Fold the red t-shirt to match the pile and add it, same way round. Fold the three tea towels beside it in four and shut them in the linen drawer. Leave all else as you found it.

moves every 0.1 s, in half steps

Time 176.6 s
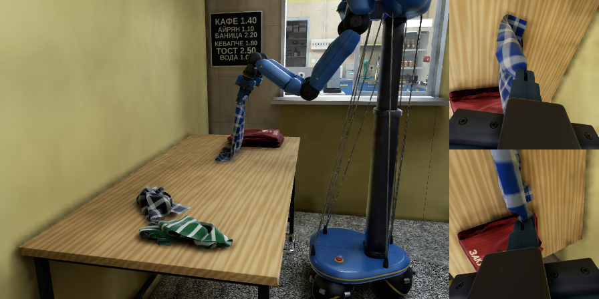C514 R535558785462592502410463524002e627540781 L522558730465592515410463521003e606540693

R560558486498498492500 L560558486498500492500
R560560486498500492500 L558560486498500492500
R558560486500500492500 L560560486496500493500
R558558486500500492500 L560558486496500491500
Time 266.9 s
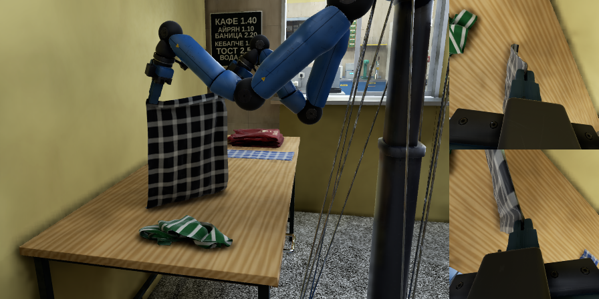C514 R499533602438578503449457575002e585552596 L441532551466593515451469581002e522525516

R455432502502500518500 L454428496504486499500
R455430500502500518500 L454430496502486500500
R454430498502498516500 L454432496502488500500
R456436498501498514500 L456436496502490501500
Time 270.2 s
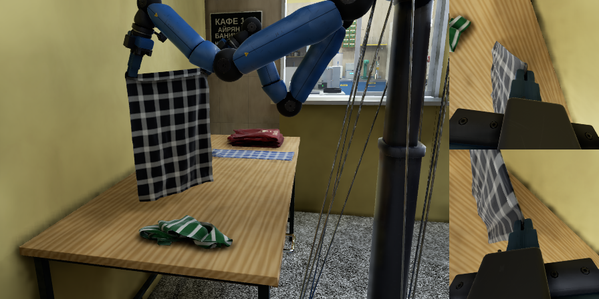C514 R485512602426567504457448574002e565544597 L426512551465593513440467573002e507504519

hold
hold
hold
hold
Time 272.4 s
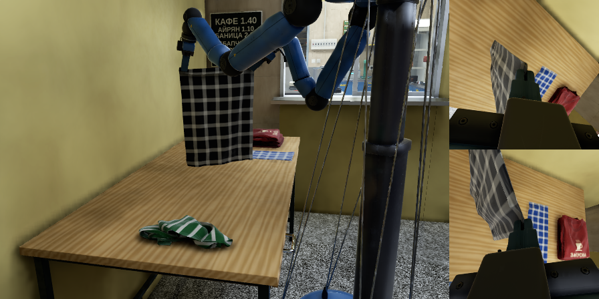C514 R538512682439567543502448585002e601544634 L461512669478593529488467594002e511504596

B509482424
B509483427
B508484431
B508486436
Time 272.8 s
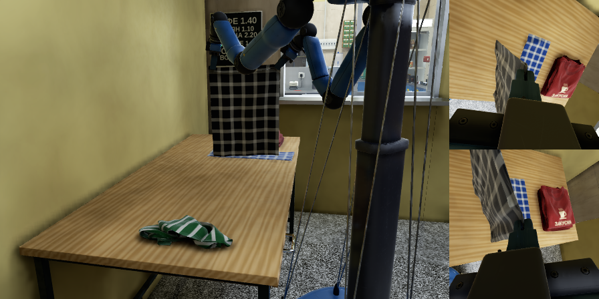C514 R570512703450567555521448583002e621544643 L492512708485593533509468594002e525504626

B507487443
B506489451
B505491459
B504493468
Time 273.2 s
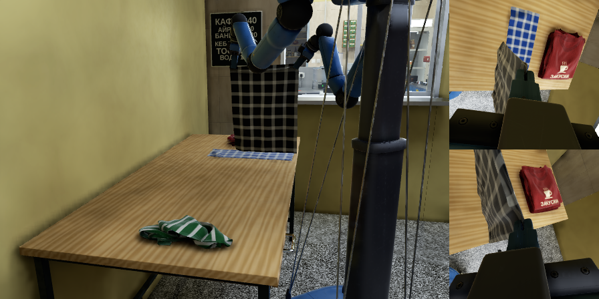C514 R593512713458567562533448579002e636544646 L517512729490593535522468592002e539504644

B503495477
B502497487
hold
hold
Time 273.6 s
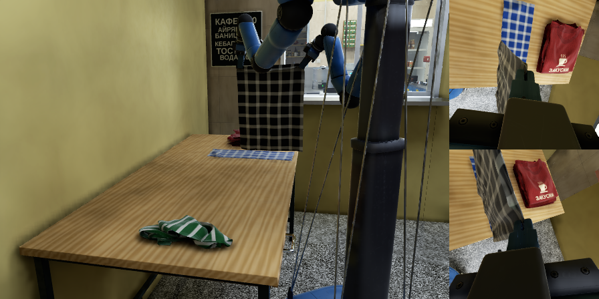C514 R599512715460567563535448578002e641544647 L523512733491593536525467591002e543504649

hold
hold
hold
hold
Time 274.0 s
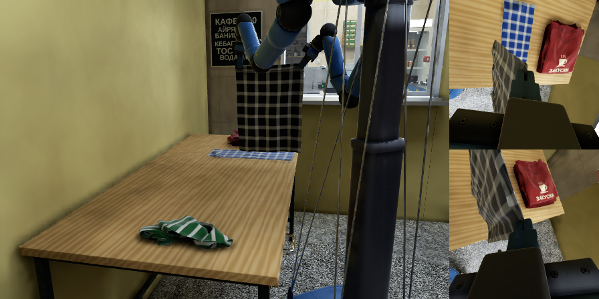C514 R598512714461567563535448578002e640544646 L522512733491593536525467591002e543504649

hold
hold
hold
hold
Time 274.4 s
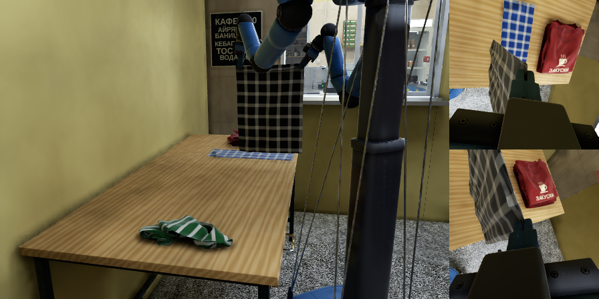C514 R598512715461567563535448578002e640544647 L523512733491593536525467591002e543504649

hold
hold
hold
hold
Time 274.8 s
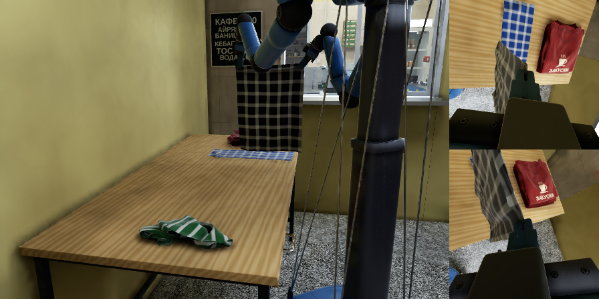C514 R598512714461567563535448578002e640544647 L522512733491593536525467591002e543504649

hold
hold
hold
hold
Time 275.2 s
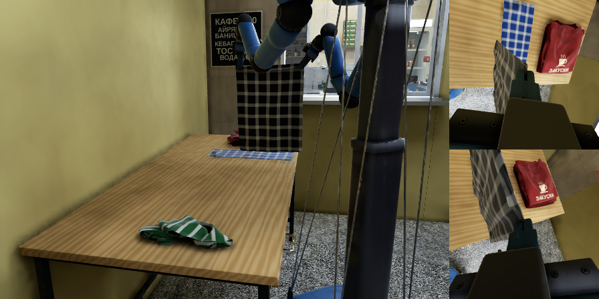C514 R598512714461567563535448578002e640544647 L522512733491593536525467591002e543504649

hold
hold
hold
hold
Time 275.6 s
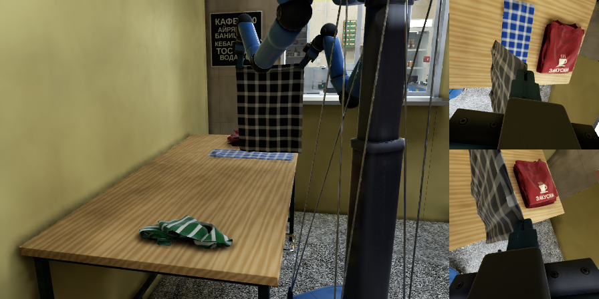C514 R598512714461567563535448578002e640544647 L522512733491593536525467591002e543504649

hold
R494500500 L493500501
R484500502497500501500 L484500502
R474498505 L471498503
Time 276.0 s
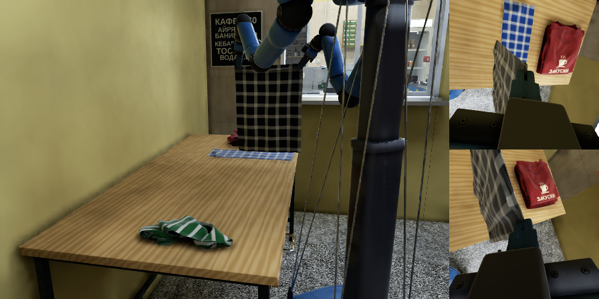C514 R596512715460567562535449578002e639544647 L520512734491593536525467591002e542504649

R465498505496498500500 L462500504501500503500
R461502501493498501500 L458502502
R464502498495498502500 L461502501501498503500
R469502496495498502500 L465502497
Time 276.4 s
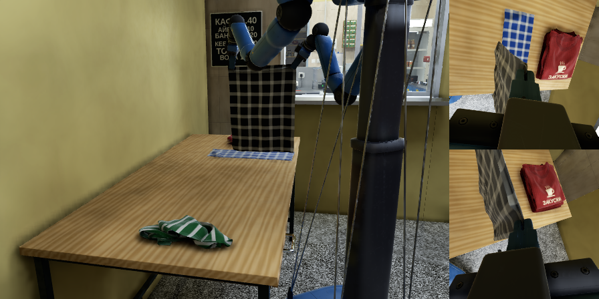C514 R588513716459570559535452581002e635541649 L511513734490593536525467591002e538502649

R474504494493498501500 L471504492500500504500
R479510487493498501500 L475512488
R480520479491498501500 L478522480
R480534470489498500500 L480534470499498502500
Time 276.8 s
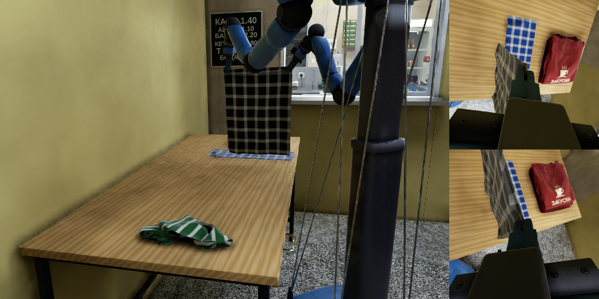C514 R583516713457573554534458584002e633541648 L506516731488593536526468591002e536504647

R482544460490498498500 L479544461498498504500
R485548453490498498500 L482548454
R488548450488498497500 L485548451501500503500
R489548446486498497500 L487548447500500504500
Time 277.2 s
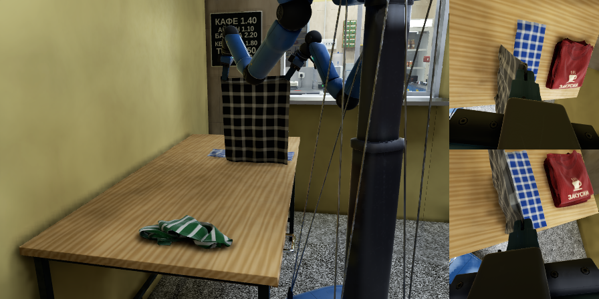C514 R579527702458578547532464588002e635545641 L502527721486592536526468591002e535516639

R489550442486498497500 L486548443
R489550437486498497500 L488550439500500504500
R488552435486498498500 L487554436
R486554434486498498500 L483554435500498504500
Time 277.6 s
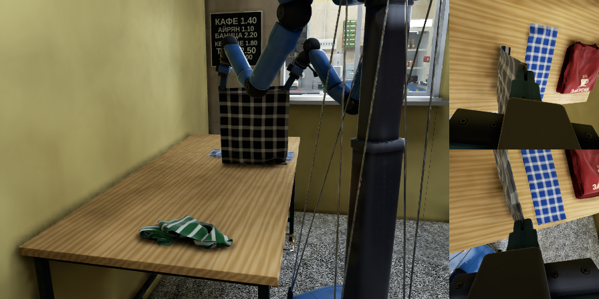C514 R576539689459583538530473592002e639549632 L499539707483592536526469591002e536529628

R485554436486498497500 L485554436
R487552436487498495500 L484554438498500504500
R488552439487496495500 L485554440
R487554441489498495500 L485554440497500501500
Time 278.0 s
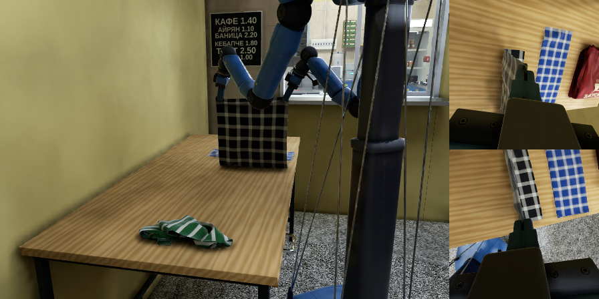C514 R573550675461588529527481594002e644551624 L496551694482592535527470592002e538539615

R487554441489498495500 L486554443495498502500
R487554441489498495500 L486554443493498501500
R488554444489498495500 L486554443494500500500
R488554444490500494500 L486554443494500500500
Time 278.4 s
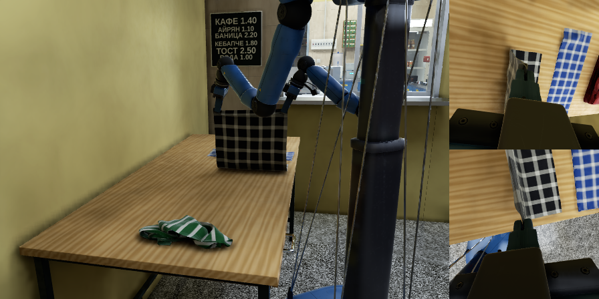C514 R570563662464591522526487596002e649553618 L493563681481593531526474593002e541545604

R486556443490500494500 L486554443495500502500
R486556443489498495500 L486556445495500502500
R488554444489498495500 L486556445494498500500
R488554445490498494500 L488554445494498500500
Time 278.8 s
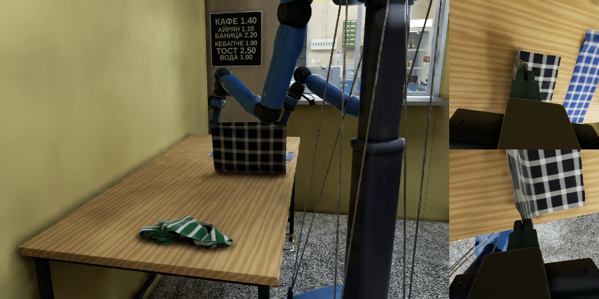C514 R567575650468594515525493597002e652554615 L490575668481594527525478594002e545549594

R488550450491498494500 L488550450495500502500
R492538462493498497500 L491536464495500502500
R496524477494500498500 L495522476
R498510488 L497510490
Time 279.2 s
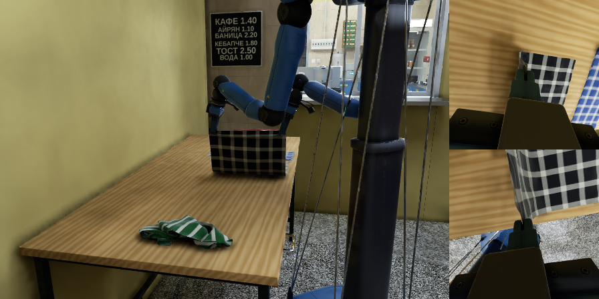C514 R565582643471595510524497597002e653554613 L488582661480595524525481595002e548551588

L501504498
hold
hold
hold
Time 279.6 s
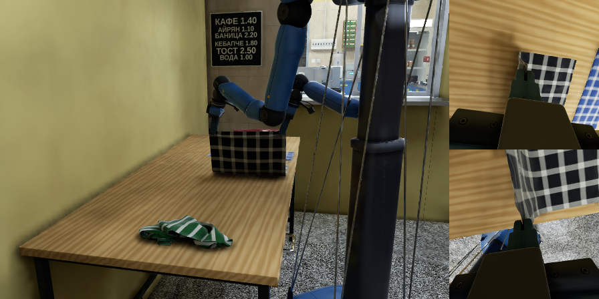C514 R565582643471595510524497597002e653554613 L488583661480595524525481595002e548552588

hold
hold
R501498503
hold
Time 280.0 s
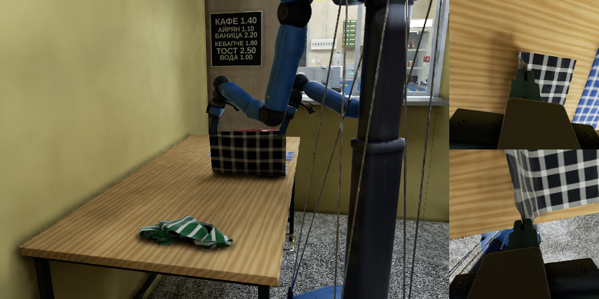C514 R565582643471595510524497597002e653554613 L488583661480595524525481595002e548552588

hold
R501500498
hold
hold
hold
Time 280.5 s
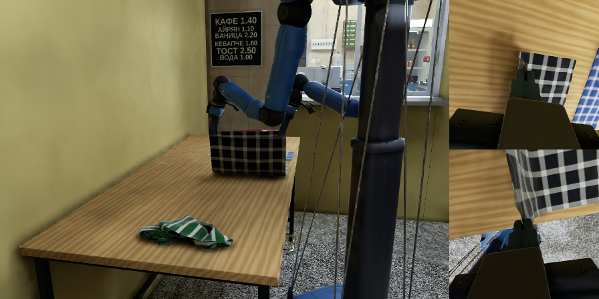C514 R565582643471595510524497597002e653554613 L488583661480595524525481595002e548551588

R504502510 L502502512
R507504525501500498500 L505504526499500497500
R511512543503500497500 L509510547
R514518557503500497500 L512518565500500496500
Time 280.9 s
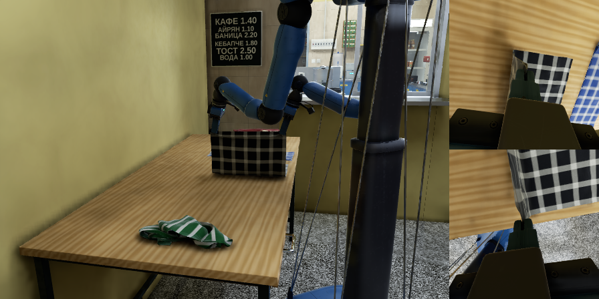C514 R567584649472595511524495597002e653554614 L490585669482596524525481595002e546550592

R516524567503502497500 L514524572500500496500
R515530569504502495500 L514528572500502496500
R517534565506500496500 L515534569502502496500
R518540563506500496500 L515540564502500496500
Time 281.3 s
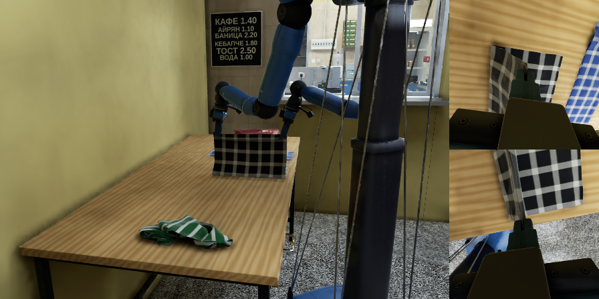C514 R570591664474596514524492597002e652554616 L493592684486596523525481595002e543547602

R516548561505502498500 L515546560
R515552560505502498500 L513550559501500498500
R515556558503500497500 L512554556
R514558555503500497500 L512556555501500498500
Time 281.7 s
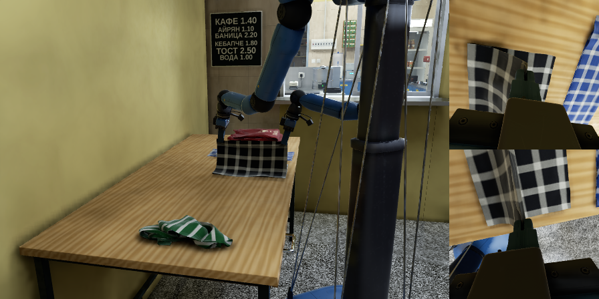C514 R573603677476596517524489596002e651553619 L496604697488597523524480595002e540541612

R513558553502502496500 L511558552
R512554546502502494500 L510554545
R510540534 L506540533
R507526520 L503524519503502499500
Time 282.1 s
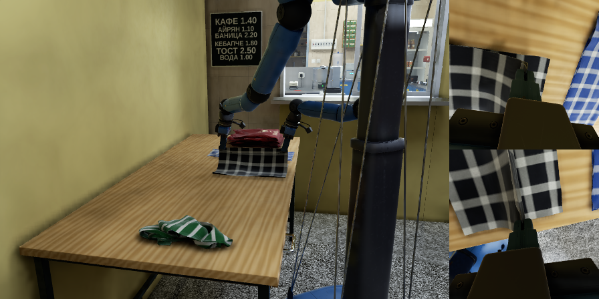C514 R575614686479596518525487596002e648552623 L498614706489597523524480595002e538533623

R503512508 L501510507
L500502500500500500500
L499498497
hold
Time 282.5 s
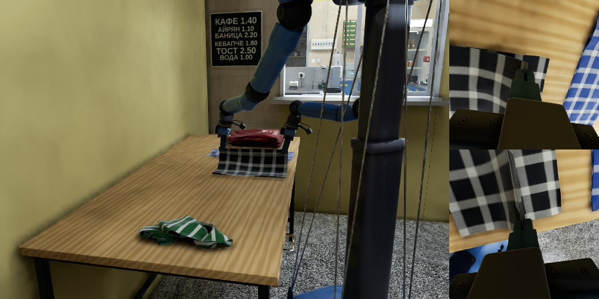C514 R575615686479596518525487596002e648552623 L499615707489597524525479595002e537532624

hold
hold
L500498500
hold
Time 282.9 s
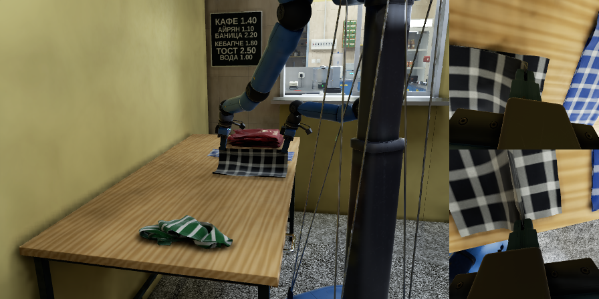C514 R575615687479596518525487596002e648552623 L499615707489597524525480595002e537532624

Re499510502 Le502514496
R500498500e500518500 Le502524494
Re500520500 L498498499e503528493
Re500522500 Le503528493
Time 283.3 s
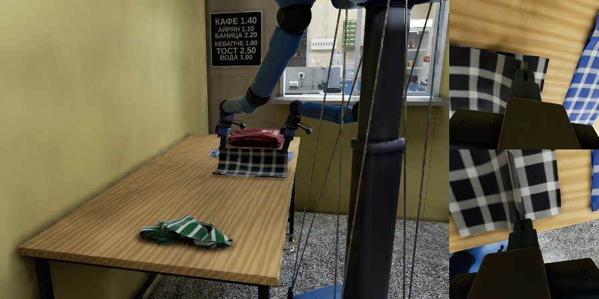C514 R575615687479596518525487596002e648555623 L498615707489597524525479595002e538536623

Re500526500 Le503534493
Re500530500 Le503538493
R503498499e499534502 Le502540494
Re497536501 L500498500e502542494
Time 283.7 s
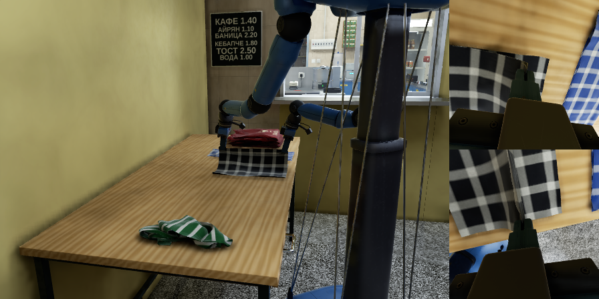C514 R575615687479596518525487596002e648562623 L498615706489597524525479595002e538544621

Re497538503 Le502542496
R500498500e494538504 Le502542496
Re494538504 Le501542498
Re493538506 Le500540500
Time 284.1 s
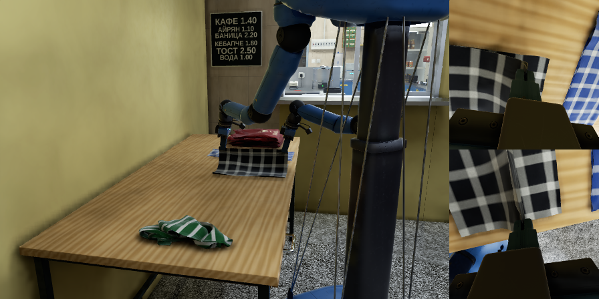C514 R575615687479596518525487596002e647570624 L499615706489597524525479595002e539554620

Re493538506 Le499538502
Re493538506 Le499538502
Re491538507 Le498538504
Re490538509 Le498538504
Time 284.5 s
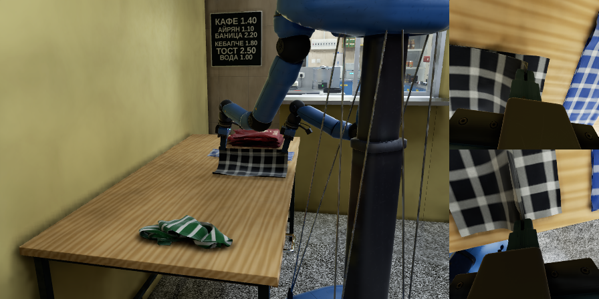C514 R575615687479596518525487596002e646579625 L499615706489597524525479595002e539563620

Re490538509 Le498538506
Re490538509 Le498536506
Re489536511 Le497534507
Re487536510 Le497534507
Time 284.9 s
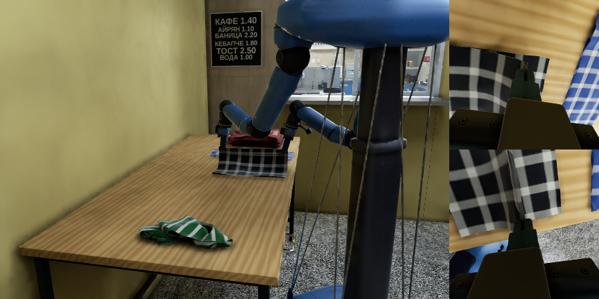C514 R575615687479596518525487596002e644587627 L499615706489597524525479595002e538571621

Re487534512 L500500500e497534507
Re489528511 Le497528507
Re491522507 Le498520506
Re493516506 Le498514506
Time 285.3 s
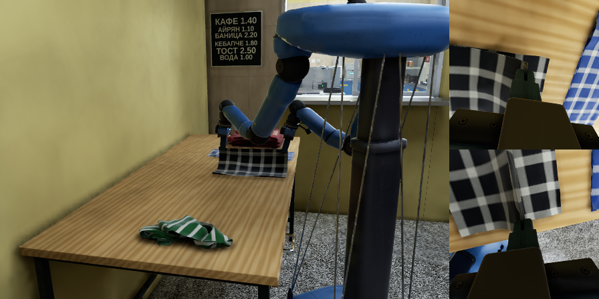C514 R575614687479596518525487596002e642594629 L499615707489597524525479595002e538577622

R501502498e494514504 Le498512504
Re497510503 L500500500
hold
R502500501
hold
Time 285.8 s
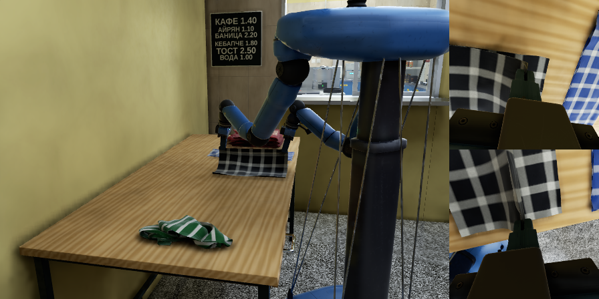C514 R575615687479596518525487596002e641596629 L499615707489597524525480595002e538579623

hold
R501506503499500497500 L500506504498500499500
R503512510498500495500 L501514509496500498500
R505522519494500493500 L503524519493500497500
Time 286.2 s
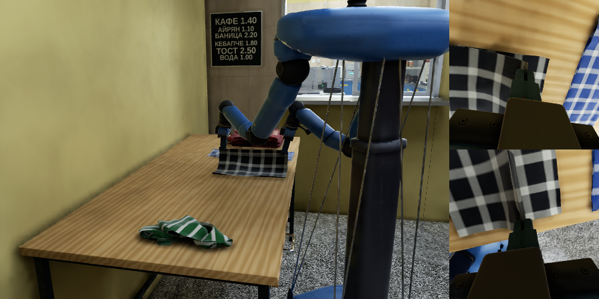C514 R576616688481597518525488596002e640596630 L499616707490597522524481595002e537578624

R507532525491500490500 L505532526491500496500
R507538526490500487500 L506536528489500495500
R507542526490500487500 L507540526489500495500
R507542525492500488500 L505540524491500496500
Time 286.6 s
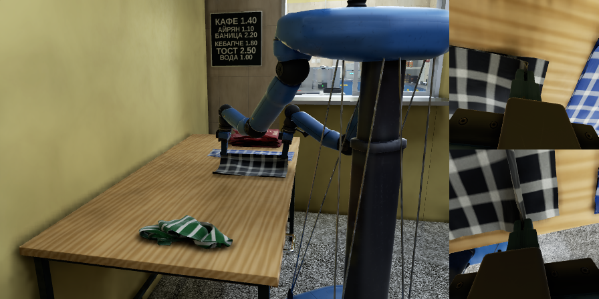C514 R577624693489599510524493597002e637594635 L500624713494599514524488596002e536571632

R508542523490500487500 L504542521494500498500
R507542520489500489500 L503540519494500498500
R505540515489500489500 L504538517494500498500
R503530510493500491500 L502528512
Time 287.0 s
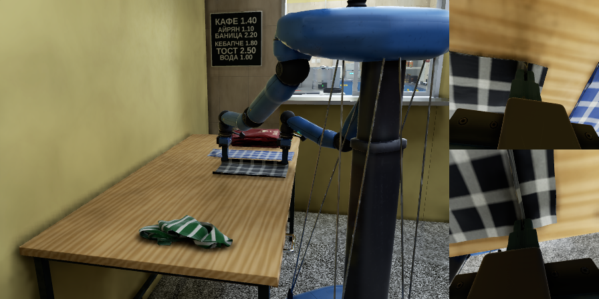C514 R578633697497600503523498597002e634591640 L501634718496600509524492597002e533560640

R502518505494500493500 L500520504
R502510501 L500508500500500500500
hold
R503504499
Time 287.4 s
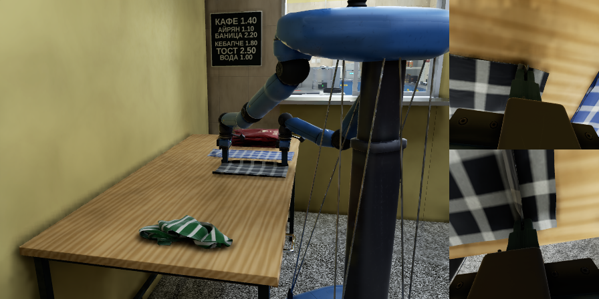C514 R578635698500600500523500597002e633590641 L501636718496600509524492597002e533557642

hold
hold
R503504499500500500540 L500502500498500499540
R501506498500500500540 L500502500498500499540
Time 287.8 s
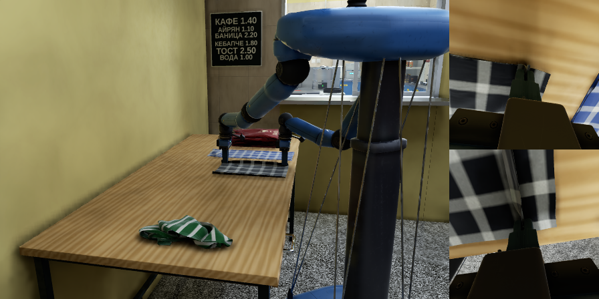C514 R578635698499600500523500597002e633590641 L501636718497600508524493597002e533556642

R501506498499500497540 L499500502500500500540
R503506499499500497540 L499502502502500501538
R500502500500500500533 L500502500
L501500498500500500500
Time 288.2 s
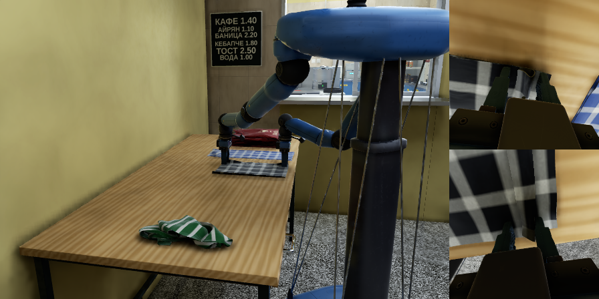C514 R578636698500600500524500597039e633590641 L501637718497600508524493597042e533557642

hold
hold
R500500500
R500502500
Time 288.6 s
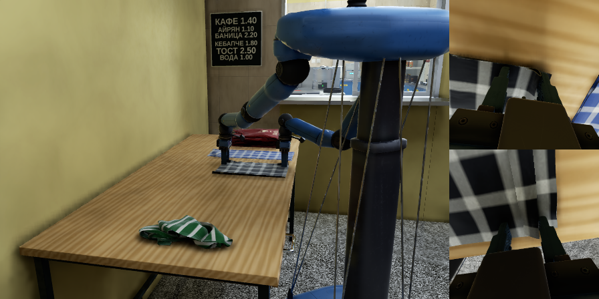C514 R578636698500600500524500597044e633590641 L501636718497600508524493597044e533557642

R500502500 L502500501
R502504501 L502502501
hold
R500502500
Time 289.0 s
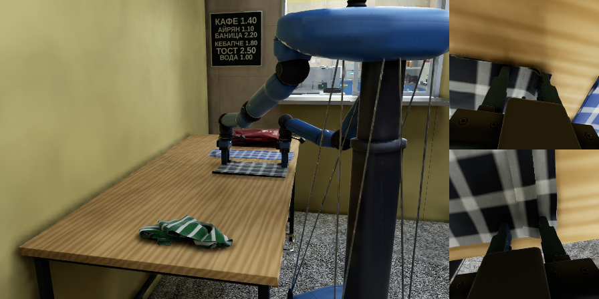C514 R578637698500600500524500597044e633590641 L501637718497600508524493597044e533556642

R500502500 L499500502498500499500
hold
R502502501
L502500501502500501500
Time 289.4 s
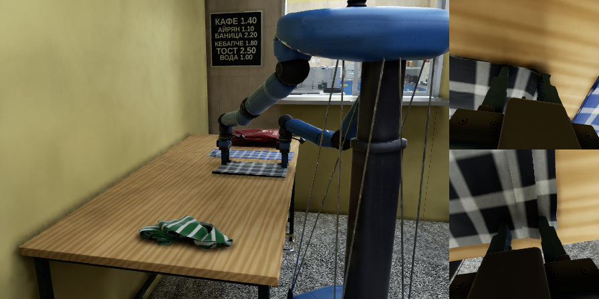C514 R579637698500600500524500597044e633590641 L501637719497600507524493597044e532553644

R501500503 L503498503504500502500
R503500514 L504498510506500502500
R505500524 L505498519509500504500
R507500531 L506498528513500505500
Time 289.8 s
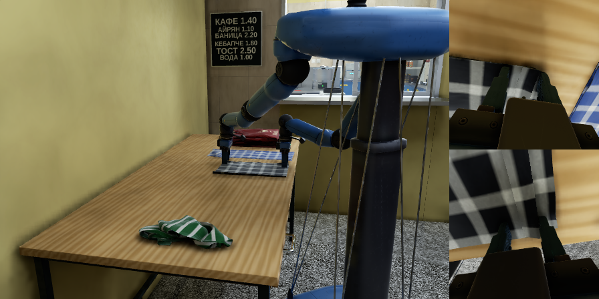C514 R579638701500600500524500597044e633589643 L502636721495599512524489597044e533556643

R509500536 L507498531513500505500
R511500537 L507496535514500503500
R510498539 L509498536514500503500
R508500538 L509498536516500504500
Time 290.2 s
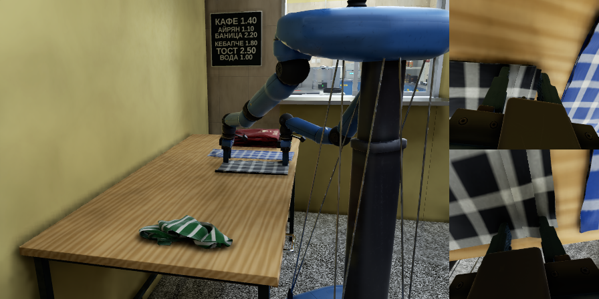C514 R581638709500600500524500597044e632586648 L504636729492597522524480595044e535555644

R508500538 L509498536516500504500
R507500531 L508498529514500503500
R504496523 L504498521511500505500
R504486512502500501500 L504488512
